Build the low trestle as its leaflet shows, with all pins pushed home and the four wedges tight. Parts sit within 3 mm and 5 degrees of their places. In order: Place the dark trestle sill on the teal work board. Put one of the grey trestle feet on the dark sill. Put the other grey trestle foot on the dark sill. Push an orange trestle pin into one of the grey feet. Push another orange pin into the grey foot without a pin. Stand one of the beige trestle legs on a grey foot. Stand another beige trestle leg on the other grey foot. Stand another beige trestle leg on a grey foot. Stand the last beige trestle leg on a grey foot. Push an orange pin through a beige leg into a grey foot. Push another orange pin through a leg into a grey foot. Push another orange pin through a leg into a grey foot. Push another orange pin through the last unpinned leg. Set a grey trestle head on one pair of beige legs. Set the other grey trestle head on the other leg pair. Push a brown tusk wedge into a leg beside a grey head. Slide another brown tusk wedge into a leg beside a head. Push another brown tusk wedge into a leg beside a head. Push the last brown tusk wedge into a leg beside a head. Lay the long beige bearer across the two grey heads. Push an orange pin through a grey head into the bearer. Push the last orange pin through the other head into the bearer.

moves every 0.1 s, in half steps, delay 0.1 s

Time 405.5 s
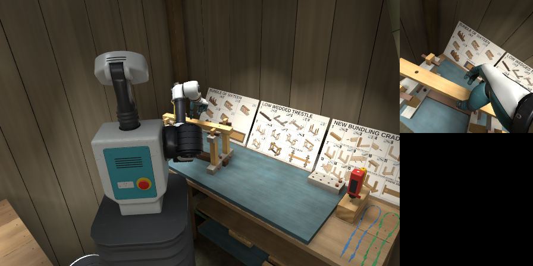C527 R487658621478597512553502585058t515503626i521592627m505560613r490540566l478539560e474665536

Rm501490471
hold
Ri499501500m500500494
hold
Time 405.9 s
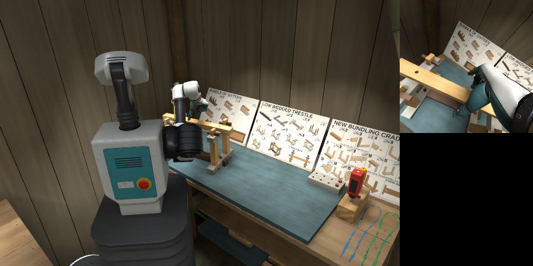C527 R487658621478597512553502585071t515488623i516605624m506543576r490540566l478539560e474665536

hold
hold
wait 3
R527496492496500495500t500515502i500485502
R562496485492500488500t500517502i500482502
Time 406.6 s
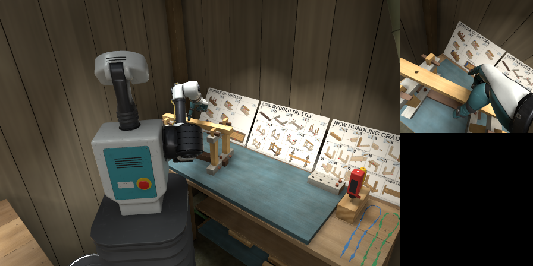C527 R489659620479597511553502585066t515491624i515601625m506544574r490540566l478539560e475665536

R602496477490500482500t500515501i500485501
R627496472487498479500t500511500i500489500
R639496468486498475500t500511500i500489500
R641494467485498473500t500512500i500489500
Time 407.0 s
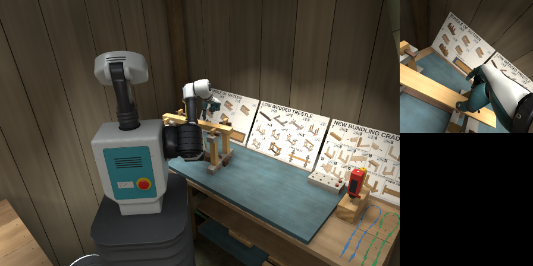C527 R513659616492600503552501585037t515510625i515581626m506544574r490540566l478539560e492665537

R639496468485500473500t500510500i500488500
R637496469485500473500t500509500i500492500
R629496469486498475500t500509500i500494500
R615498471487498479500t500503499i500494499
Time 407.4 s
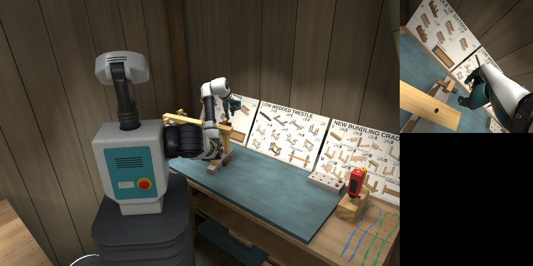C527 R541659610510599493552501586019t515523625i516570626m506544574r490540566l478539560e510663535

R589500477491500484500t501514496i502481495m500500498r500500498l501500498
R564502485494500487500t500505499i500494499m500500499r499500500l501500500
R534500489t501514497i501490497m500500498r500500498l500500498
Rt499495502i498510502m500500501r500500501l500500501
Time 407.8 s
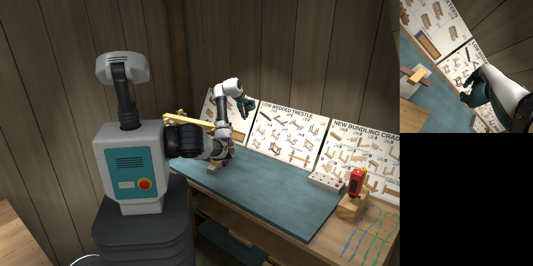C527 R556659606518598488552501586003t516533623i516558623m506544573r490540565l479539559e519662532

hold
hold
hold
hold
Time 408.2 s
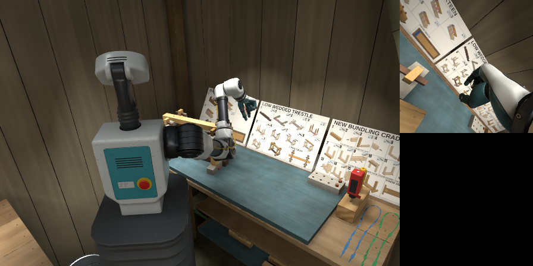C527 R556659606518598489552500586013t515527624i515567625m506544574r490540566l479539559e519662532

B498497497
B493491493
B489485489
B485480484
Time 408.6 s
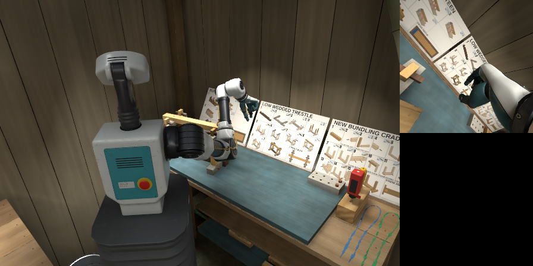C527 R561659602518598488553500585014t515526624i515567625m506544574r490540566l479539559e524662528

B480476479
B477472476
B475469475
B474467473
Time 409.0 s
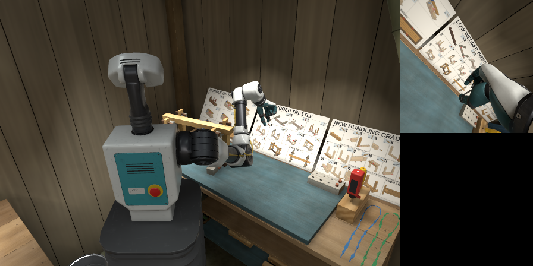C527 R583659584517598487559500581014t515526624i515567625m506544574r490540566l479539559e540662513

B473467472
B474468473
B475469474
B477471476
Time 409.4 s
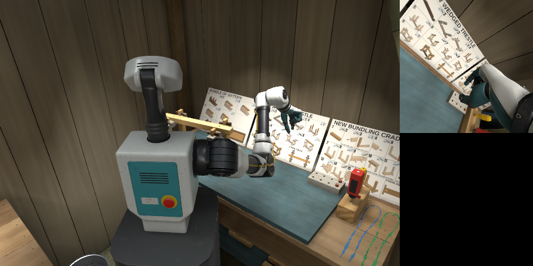C527 R606659561516598486565500576014t515526624i515567625m506544574r490540566l479539559e557662494

B480475479
B484480483
B488485488
B493491493
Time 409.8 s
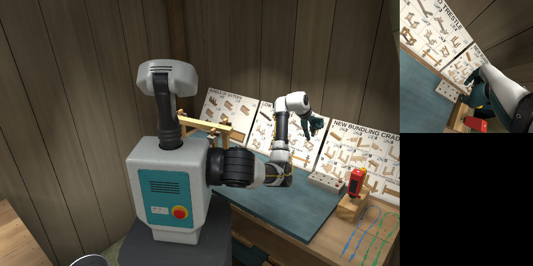C527 R621659545515598485569500572014t515526624i515567625m506544574r490540566l479539559e568662481

hold
hold
hold
hold
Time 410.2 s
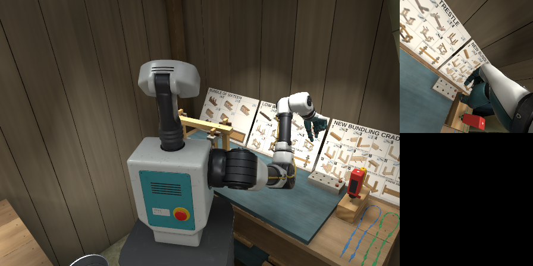C527 R621659544515598485569500572014t515526624i515567625m506544574r490540566l479539559e569662480

R503498495
hold
hold
hold
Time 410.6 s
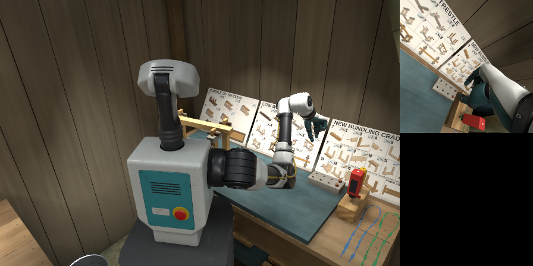C527 R622660544515598485570500572014t515526624i515567625m506544574r490540566l479539559e569662480

hold
hold
hold
R525510486496500495500
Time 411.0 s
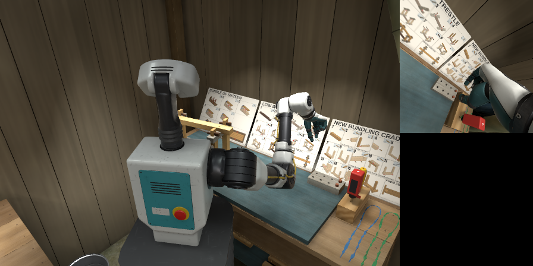C527 R621660544515598485569500572014t515526624i515567625m506544574r490540566l479539559e569662480

R554528473491500490500
R579562459488498487500
R585594455487498485500
R577620458488498487500
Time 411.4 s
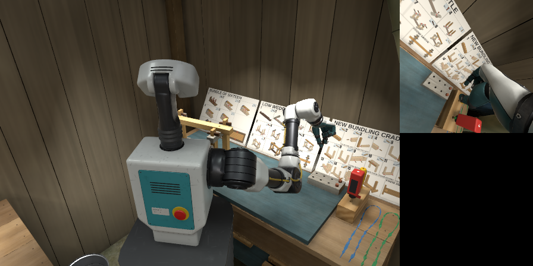C527 R635671538523595478569500572014t515526624i515567625m506544574r490540566l479539559e575665471

R565632466490500486500
R552628472492500488500
R541618477493500492500
R526596484496498495500
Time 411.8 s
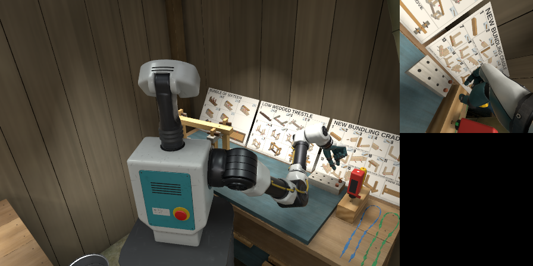C527 R648696532529591471569501572014t515526624i515567625m506544574r490540566l479539559e575671462

R512572490
R501538496
R498512499501500498500
hold
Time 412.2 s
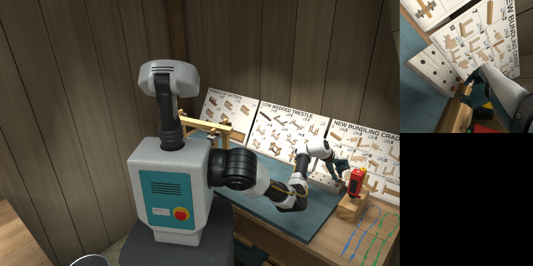C527 R650706530530591471568500573014t515526624i515567625m506544574r490540566l479539559e574673461

hold
hold
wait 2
R496518499
R496538499
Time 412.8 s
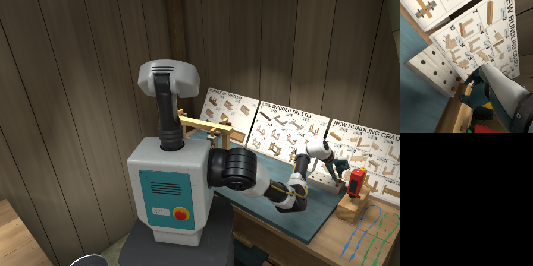C527 R650707531531591471568500573014t515526624i515567625m506544574r490540566l479539559e574673461

R496544499498500501500
R498530499
R498516499
hold
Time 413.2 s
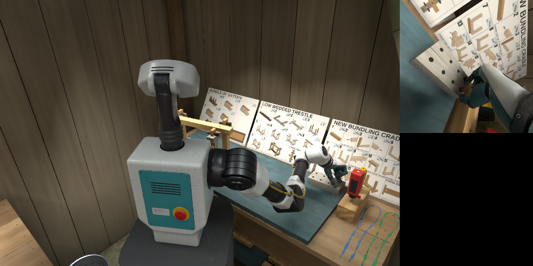C527 R649715531530591470568501573014t515526624i515567625m506544574r490540566l479539559e572674462

hold
R498496499
hold
Rt500506500i500496501
hold
Rt500506500i500495500
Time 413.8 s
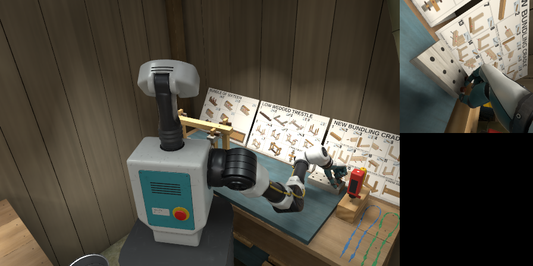C527 R649715531531591471568500573010t515529625i515566626m506544574r490540566l479539559e572674462

Rt500505500i501492500
Rt500505500i501492500
Rt500500499i501492499
Rt500504499i501493498
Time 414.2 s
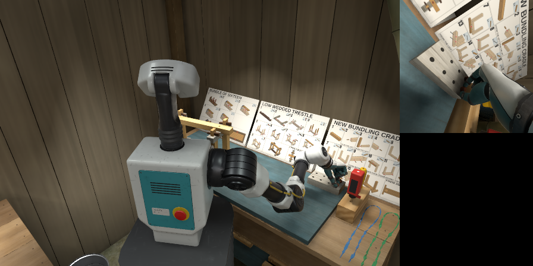C527 R649715531531591471568500573004t515534625i515561627m506544574r490540566l479539559e572674462

Rt501511497i502487496m500500499r500500499l500500499
Rt502519494i503483494m500500497r500500497l500500497
Rt502520493i503481493l501500497
Ri504480492m500500497r500500497
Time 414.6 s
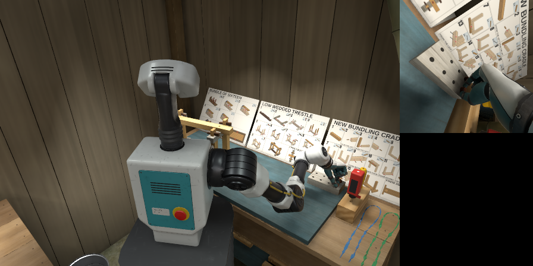C527 R649715531531591471568500573002t514534624i516559626m506544572r490540564l479539557e572674462

Rm500500497r500500497l501501498
Rm500500497l500500498
Rt503519493m500500497r500500497l500500498
Rm500500497l500500498
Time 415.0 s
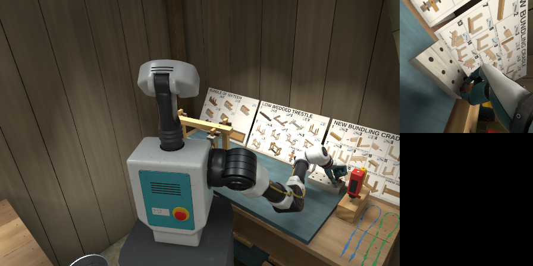C527 R650714531531590471568500573001t514535624i519558626m506544568r490540561l479540555e572674462

R495500497m500500497r500501497l500501498
R495494497
R495486497t504519494m500500497l500501498
R498472499m500501498r499501499
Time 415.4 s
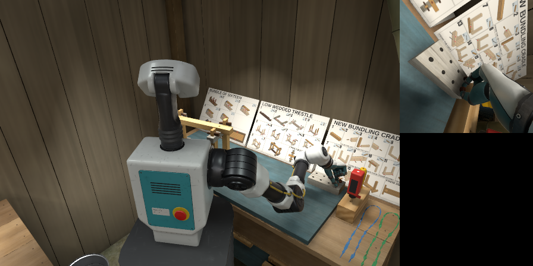C527 R649714531531591471568500573001t515535624i519558626m506544565r490541558l479541553e572674461

R498458499
R496440499t504514495i499486495m500501499r500501499l500501499
R491428505500496500500t504509497i498491497r500501499
R471420536500480500500t504510497
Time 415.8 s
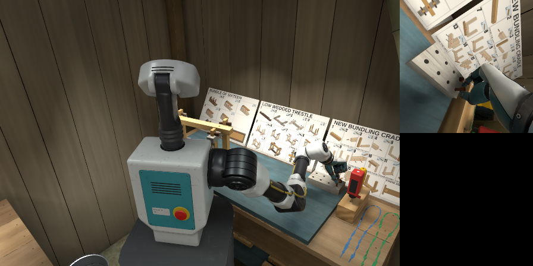C527 R649706531531591471568500573003t515534625i518558626m506545563r490542556l478542551e574673461

R447422573501462502500m500500501r500501500
R424430601502446501500t502511497i501491497l500500501
R411440607502440501500
R402446603502438499500t500512497i501490497
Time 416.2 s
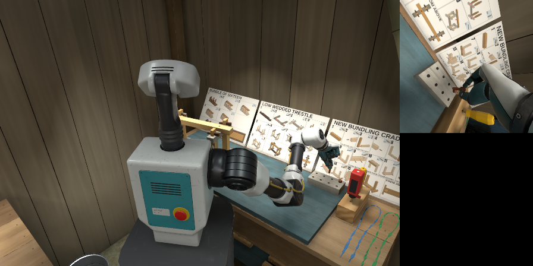C527 R639692546537591481546500589003t518534625i516559626m506545563r490543556l478542551e570670470

R398448596502440501500t500513496i502488496
R391448590502440501500t500515495i502486495l501500500
R388448586502440501500t501516494i503484494m500500499
R383448582502442501500t501517494i503482494
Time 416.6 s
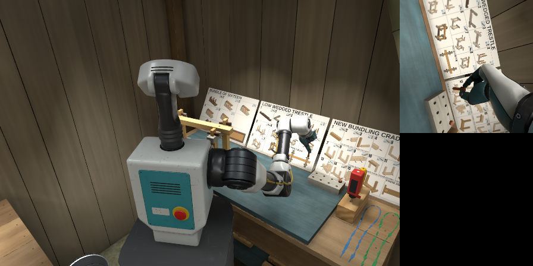C527 R619683566541591498507499600003t517535625i516559626m506545563r490543556l478542552e562667480

R379450577502442501500t501519493i503480493l500500499
R377450569502442501500t501516495i502483494
R376450565502442501500t501518494i503481493
R372450560502444501500
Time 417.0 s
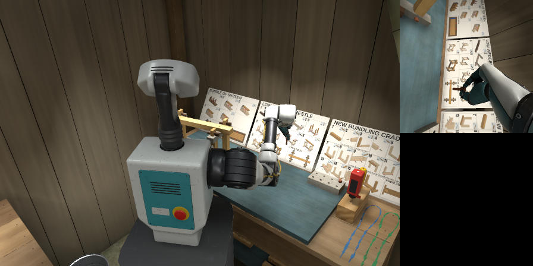C527 R595674582538591515467498594002t516535625i516559626m506545562r490543556l478542551e553662490

R371450556502442501500t501519493
R369450550502442501500
R365446545501440502500t501517494i503482493r500500499
R364448540501440502500t502518493i504480492
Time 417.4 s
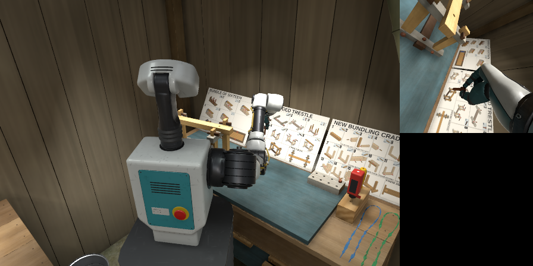C527 R569665593529591530433497574002t516535625i515559626m506545562r490543556l478542551e544652499

R364446533502438501500t502519493
R363446525502438501500i503481493
R361444517502436501500
R362448507501434502500
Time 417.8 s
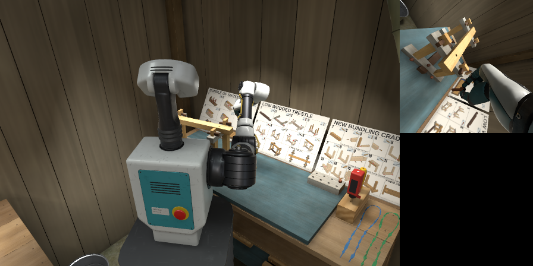C527 R542655600514591539409496541002t515535624i517558626m506545562r490543556l478542550e535639506

R370456500501438502500
R406486495501456502500
R448516495501476502500
R482528497501490502500
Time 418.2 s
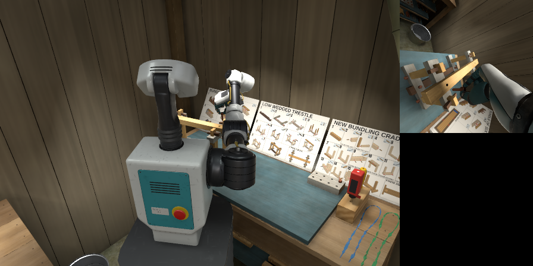C527 R520649601498591542400495506002t515535624i516559626m506545562r490543556l478542550e529629509

R495522497t502513496i502486495
Rt502509498i501490497
Rm500500501
Rr500500501l501500501
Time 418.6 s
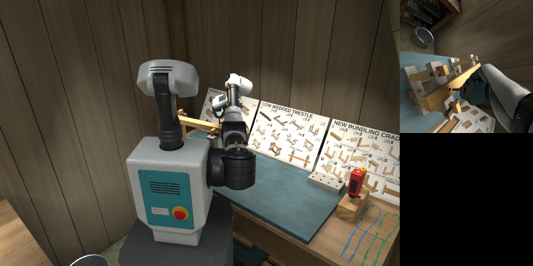C527 R519654601496591542400494503003t516534625i516559626m506545562r490543556l478542550e529630509

Rt501511497
R498498499
hold
hold
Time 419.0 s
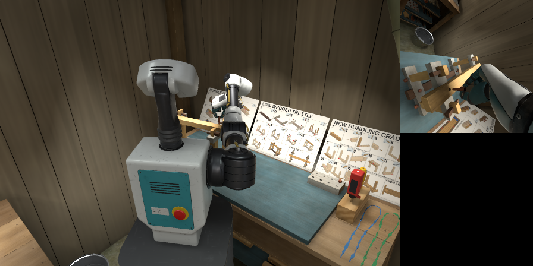C527 R519654601496591542400494503003t515534625i516559626m506545563r490543557l479542551e529630509

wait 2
R497498497
R497502497501500498500
R496506495501500496500
R496506495501500496500
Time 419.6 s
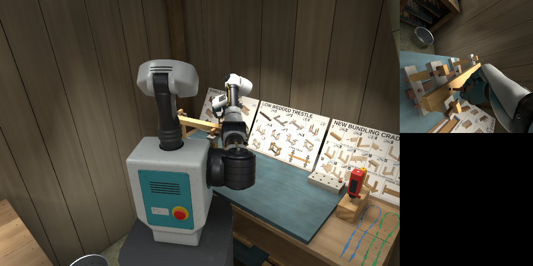C527 R519654601497590543400495503003t515534625i516559626m506545563r490543557l479542551e529631508

R495506497501500496500
R495506497501500496500
R495506497501500496500
R497504497
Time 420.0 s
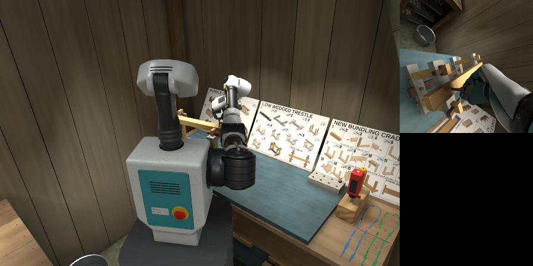C527 R519656601500590543400498503003t515534625i516559626m506545563r490543557l479542551e528633508

R497502497
hold
R497500497
R497500497
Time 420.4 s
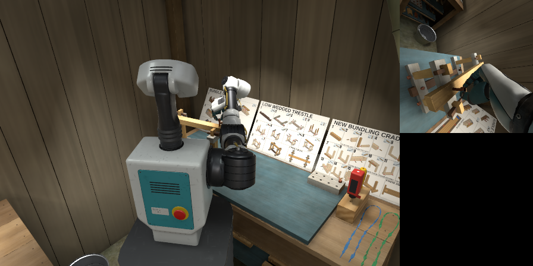C527 R519657601500590543400499503003t515534625i516559626m506545563r490543557l479542551e528633508

R497504497
R497506497
R498508499
R498508499
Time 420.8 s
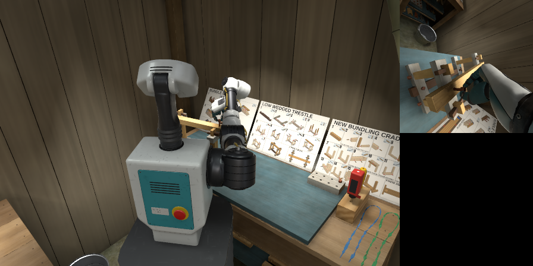C527 R519659600500590543400499503003t515534625i516559626m506545563r490543557l479542551e527634508

R497508497
R497510497
R497508497
R497510497
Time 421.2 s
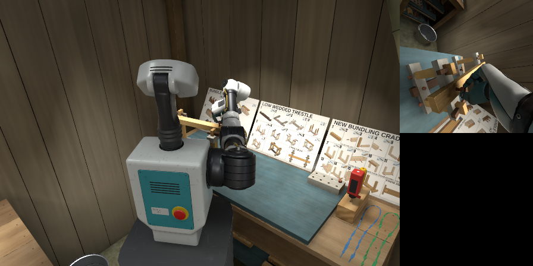C527 R519661601500590543400499503003t515534625i516559626m506545563r490543557l479542551e527635508

R497510497
R498510499
R498508499
R498508499
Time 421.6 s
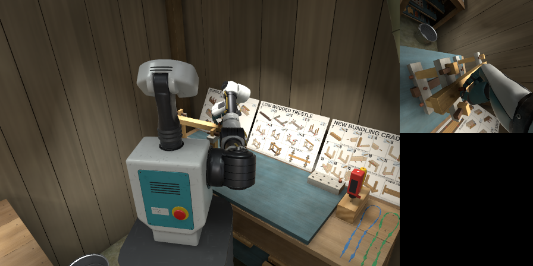C527 R519664601500590543400499503003t515534625i516559626m506545563r490543557l479542551e527636507

R499506496
hold
hold
hold
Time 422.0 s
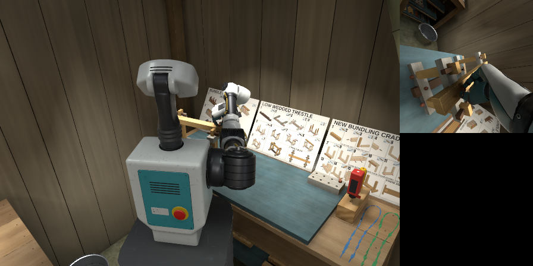C527 R519665600500590543400499503003t515534625i515559627m506545563r490543557l479542551e527637507

hold
Rt501512496i502488496
Rt501513495i503486495
Rt501515495i503484494r499500499
Rt501513496i502486495
Rt501515495i502485494m500500499
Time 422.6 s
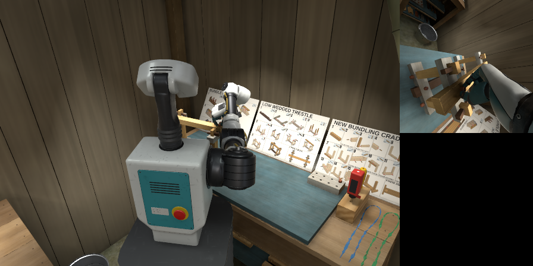C527 R519665601500590543400499503002t515535624i516559626m506545563r490543556l479542551e527637507

Ri502485495
R498496499
hold
hold
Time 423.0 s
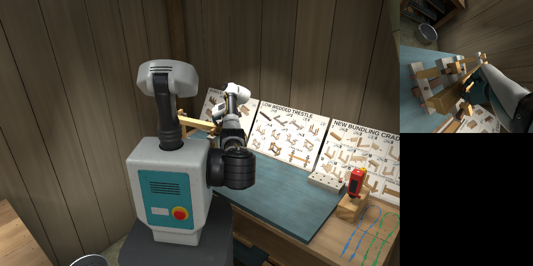C527 R519665600500590543400499503002t515535624i516559626m506545562r489543556l478542551e527637507

hold
Rt501508498i501492498
Rt500501500i500499500
Rt500498500i500502500
Rt500496500i500504500
